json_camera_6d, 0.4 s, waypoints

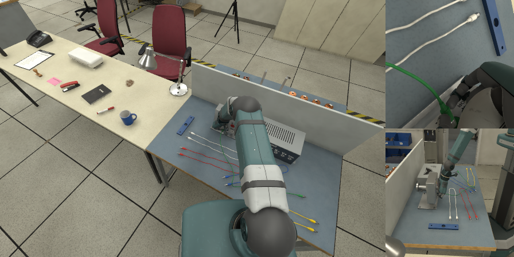R 204 7 1154, 58 35 74, -77 -5 64, 6, tips 19 31 107, 19 59 109, 6 45 63. Base. Camera 1010, 0 -59 -81
{"arm": {"position": [0.204, 0.007, 1.154], "rotation": [-0.260, 0.937, -0.234, -0.770, -0.054, 0.636], "gripper": 0.006, "thumb": [0.019, 0.031, 0.107], "index": [0.019, 0.059, 0.109], "middle": [0.006, 0.045, 0.063]}, "base": [0.000, 0.000, 0.000]}

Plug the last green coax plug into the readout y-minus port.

{"arm": {"position": [0.203, 0.007, 1.153], "rotation": [-0.260, 0.937, -0.234, -0.768, -0.054, 0.638], "gripper": 0.013, "thumb": [0.017, 0.026, 0.106], "index": [0.017, 0.068, 0.107], "middle": [0.006, 0.043, 0.073]}, "base": [0.000, 0.000, 0.000]}
